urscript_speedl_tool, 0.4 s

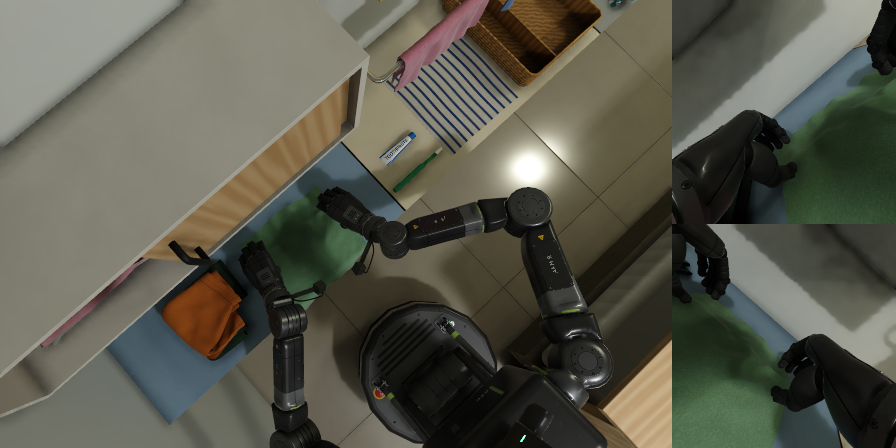R -16 1155 177, -35 91 24, -74 -42 53, 30, tips 15 24 124, 21 69 125, 4 69 125, -13 70 122, -28 71 109. L -186 1155 62, -22 90 37, 46 43 -78, 30, tips 15 -24 124, 21 -70 125, 4 -69 125, -13 -71 121, -27 -72 109. Base. Camera 1179, 0 99 12, 100 0 0

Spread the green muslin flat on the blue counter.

speedl(in_tool([-0.001, 0.005, 0.000, 0.00, 0.00, 0.00]), a=5) # right
rq_move(169) # right
set_thumb([0.000, 0.000, 0.000]) # right
set_index([0.000, 0.000, 0.000]) # right
set_middle([0.000, 0.000, 0.000]) # right
set_ring([0.000, 0.000, 0.000]) # right
set_little([0.000, 0.000, 0.000]) # right
speedl(in_tool([-0.003, -0.007, 0.004, 0.00, 0.00, 0.00]), a=5) # left
rq_move(168) # left
set_thumb([0.004, 0.001, 0.002]) # left
set_index([0.000, 0.000, 0.000]) # left
set_middle([0.000, 0.000, 0.000]) # left
set_ring([0.000, 0.000, 0.000]) # left
set_little([0.000, 0.000, 0.000]) # left
set_base([0.000, 0.000, 0.000])
